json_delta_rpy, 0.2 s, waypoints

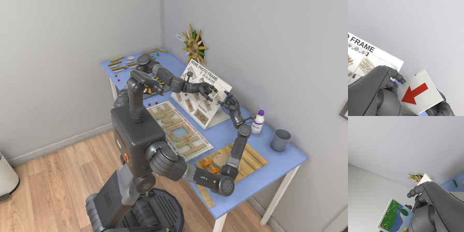R 514 -28 301, -45 79 42, 87 50 0, 61, tips 15 -5 124, 15 99 125, 6 43 74, -10 41 66, -21 39 59. L 485 20 293, 43 -79 -43, -88 -48 0, 47, tips 15 -5 124, 15 -90 125, 6 -45 62, -10 -42 56, -22 -42 51. Base. Camera -253 -777 1068, 39 65 -66, 86 -51 0

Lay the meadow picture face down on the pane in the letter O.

{"right": {"position": {"x": 9.4, "y": -32.5, "z": -15.9}, "rotation": {"roll": -2.6, "pitch": -1.3, "yaw": 0.0}, "grip": 0.64, "thumb": {"thumb_x": 0.1, "thumb_y": -0.1, "thumb_z": 0.0}, "index": {"index_x": 0.1, "index_y": -0.1, "index_z": 0.0}, "middle": {"middle_x": 0.0, "middle_y": 0.1, "middle_z": -0.1}, "ring": {"ring_x": 0.0, "ring_y": 0.0, "ring_z": 0.1}, "little": {"little_x": 0.1, "little_y": 0.0, "little_z": 0.4}}, "left": {"position": {"x": -21.3, "y": 24.3, "z": 4.5}, "rotation": {"roll": 3.3, "pitch": -2.3, "yaw": -5.6}, "grip": 0.33, "thumb": {"thumb_x": 0.4, "thumb_y": -12.8, "thumb_z": 0.0}, "index": {"index_x": 0.7, "index_y": 12.6, "index_z": 0.0}, "middle": {"middle_x": 0.0, "middle_y": 0.0, "middle_z": -0.1}, "ring": {"ring_x": -0.1, "ring_y": -0.2, "ring_z": -0.1}, "little": {"little_x": 0.6, "little_y": 0.6, "little_z": 0.1}}}
